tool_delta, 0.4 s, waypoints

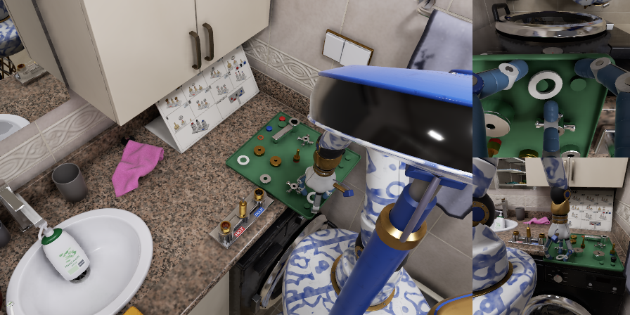R 254 1048 704, 0 100 1, -94 0 -33, 56, tips 0 -36 146, 31 18 147, -31 18 147. Base. Camera 1071, 1 77 64, 100 -1 0

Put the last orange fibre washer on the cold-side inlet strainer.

R499501497500501501501t500498500i501500500m500500500
